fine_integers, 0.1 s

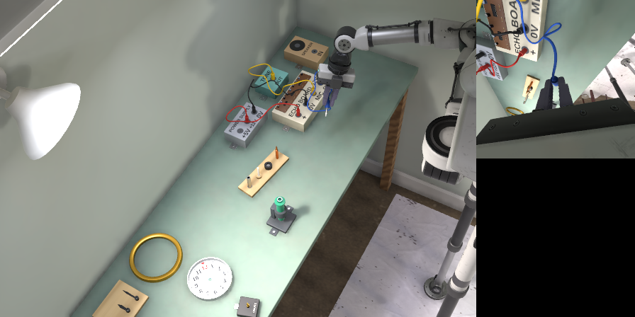R 623 -248 153, 13 31 -94, -94 -27 -22, 12. Base. Camera 288 1021 1669, 28 -52 -81, -93 -35 -10
62255,-24818,15322,-22622,16559,1101,1249,0,0,0

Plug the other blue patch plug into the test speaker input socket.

62555,-29742,16345,-23758,16019,-1080,0,-3,2,0
